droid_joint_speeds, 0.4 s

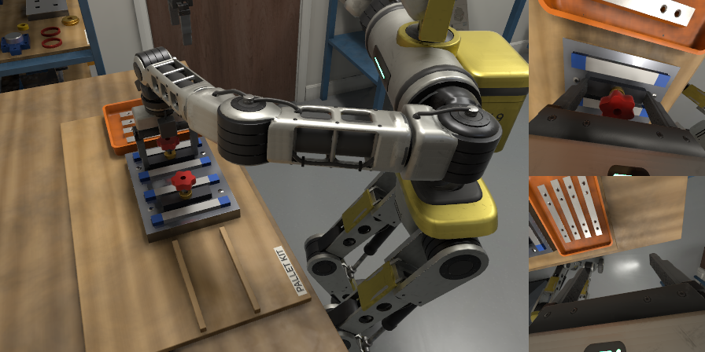R joints 123 47 -119 74 -68 93 2, 508 -337 1049, 0 0 -100, 34 -94 0, 110. L joints 92 -1 -97 57 -84 85 -12, 516 -38 904, -1 0 -100, -94 -34 1, 95. Torso joints 372. Base. Camera 340 728 1520, -2 -75 -67, -100 3 0

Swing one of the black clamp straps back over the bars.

[0.00, 0.00, 0.00, 0.01, 0.00, 0.00, 0.00, 0.00, 0.04, 0.00, 0.02, 0.01, 0.02, 0.04, 0.02, 0.22, 0.000, 0.000, 0.000, 0.000]
